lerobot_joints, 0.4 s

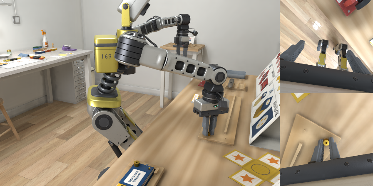R joints 58 107 -74 112 -87 73 -94, 268 -506 24, 0 0 -100, -99 -17 0, 15. L joints 105 44 -87 115 -75 98 -108, 375 150 167, 0 0 -100, 0 -100 0, 110. Torso joints 321. Base. Camera -98 -1232 435, 15 93 -33, 99 -16 1
{"right_j1.pos": 58.3, "right_j2.pos": 107.5, "right_j3.pos": -74.5, "right_j4.pos": 112.1, "right_j5.pos": -87.0, "right_j6.pos": 72.8, "right_j7.pos": -94.1, "right_grip.pos": 14, "left_j1.pos": 104.5, "left_j2.pos": 44.1, "left_j3.pos": -86.7, "left_j4.pos": 115.1, "left_j5.pos": -74.8, "left_j6.pos": 97.6, "left_j7.pos": -107.7, "left_grip.pos": 100, "t1.pos": 320.9, "forward.pos": 0.0, "left.pos": 0.0, "turn_left.pos": 0.0}

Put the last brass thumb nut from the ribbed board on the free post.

{"right_j1.pos": 59.5, "right_j2.pos": 108.8, "right_j3.pos": -70.7, "right_j4.pos": 112.7, "right_j5.pos": -85.0, "right_j6.pos": 77.3, "right_j7.pos": -94.6, "right_grip.pos": 7, "left_j1.pos": 104.5, "left_j2.pos": 44.1, "left_j3.pos": -86.7, "left_j4.pos": 115.1, "left_j5.pos": -74.8, "left_j6.pos": 97.6, "left_j7.pos": -107.7, "left_grip.pos": 100, "t1.pos": 320.9, "forward.pos": 0.0, "left.pos": 0.0, "turn_left.pos": 0.0}
